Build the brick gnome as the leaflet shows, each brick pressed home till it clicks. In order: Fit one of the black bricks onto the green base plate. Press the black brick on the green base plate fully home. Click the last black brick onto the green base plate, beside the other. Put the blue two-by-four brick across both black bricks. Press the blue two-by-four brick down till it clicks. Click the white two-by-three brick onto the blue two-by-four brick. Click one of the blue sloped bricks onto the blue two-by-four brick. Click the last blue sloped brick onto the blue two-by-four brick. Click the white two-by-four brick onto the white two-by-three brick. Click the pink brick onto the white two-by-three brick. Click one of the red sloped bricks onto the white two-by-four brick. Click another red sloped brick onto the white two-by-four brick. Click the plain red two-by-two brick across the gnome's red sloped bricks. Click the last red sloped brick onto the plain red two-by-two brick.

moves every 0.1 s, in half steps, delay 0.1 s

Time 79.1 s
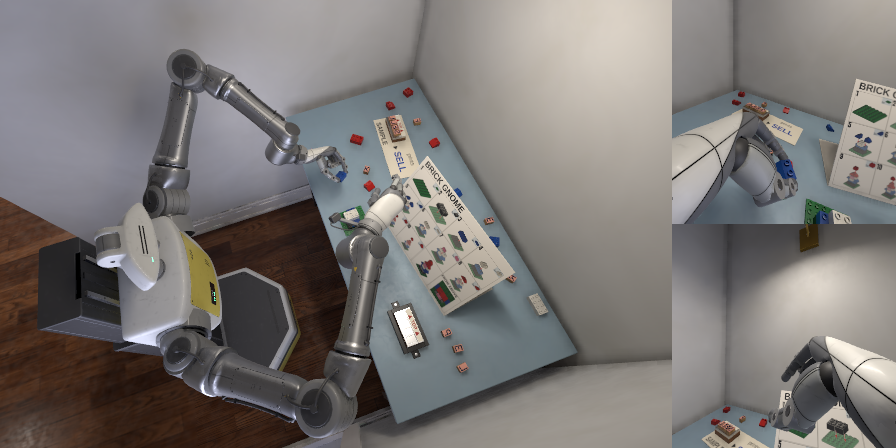C565 R523710375509557582577444531027t514521635i516581636m507547580r489544571e483696241 L492761414553569451433498426015t515472634i516429635m507452568r489454560e385682457

L523502447498540499500t500484496
L522506448500540500500t500484496
L521510450500538500500t500483496
L519524462498538499500t500483496
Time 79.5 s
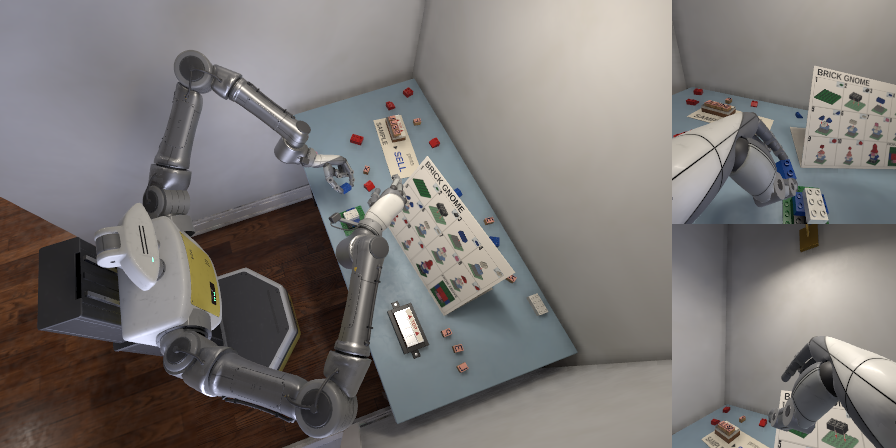C565 R523710375509557582577444531027t514521635i516581636m507547580r489544571e483696241 L496763402537569438415498447015t515472634i516430635m507452568r489454560e393679452

L513538477498536499500t500483495
L507544488499528502500t500484495
L504540489500520500500t500484496
L502524490500510500500t500484496
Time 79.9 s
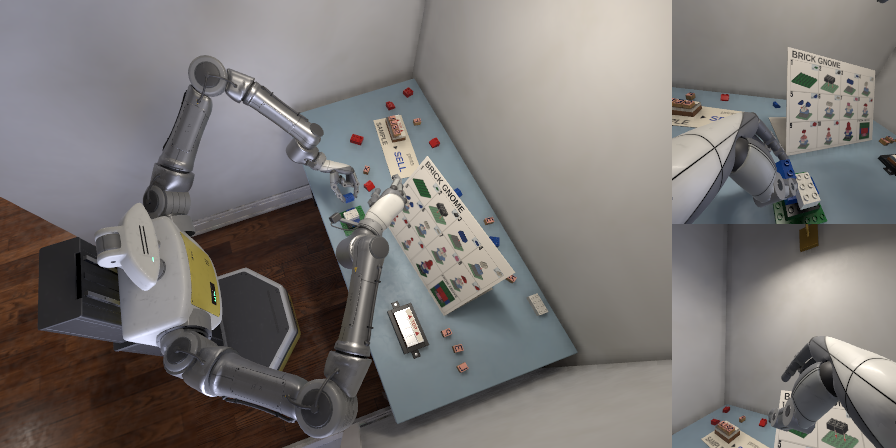C565 R523710375509557582577444531027t514521635i516581636m507547580r489544571e483696241 L498771398523569431406497466015t515472634i516430635m507452568r489454560e402681449

Lt500484496
L498500499t500483496
Lt500483496
Lt500484496
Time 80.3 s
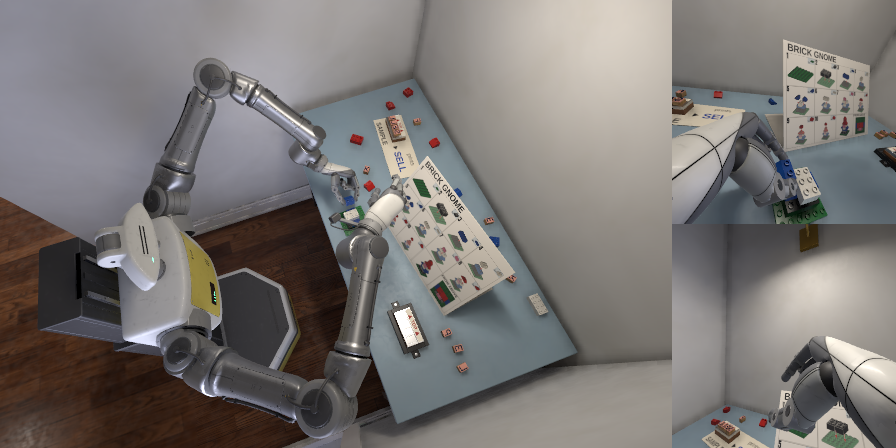C565 R523710375509557582577444531027t514521635i516581636m507547580r489544571e483696241 L498772398522569431405497468015t515472634i516430635m507452568r489454560e403682450

Lt500484496
L499500497t500484495
L498504489501498498500t500483495
L496510481501496496500t500483496i503516495
L497520486t500482495i503518494
